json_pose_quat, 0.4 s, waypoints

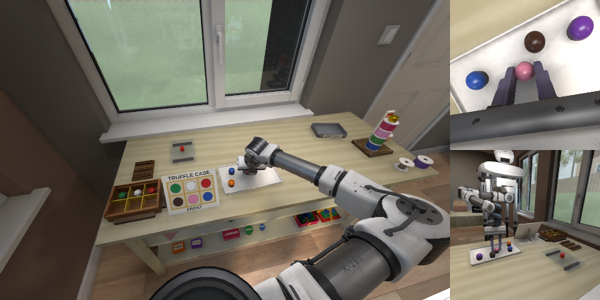R 709 -252 785, 38 -9 -92, -23 -97 0, 27. Base. Camera 250 -22 1371, 71 -19 -68, -26 -97 0
{"arm": {"position": [0.709, -0.252, 0.785], "rotation": [0.024, 0.973, -0.115, 0.199], "gripper": 0.027}, "base": [0.000, 0.000, 0.000]}

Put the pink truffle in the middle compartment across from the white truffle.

{"arm": {"position": [0.716, -0.247, 0.812], "rotation": [0.022, 0.974, -0.111, 0.195], "gripper": 0.023}}
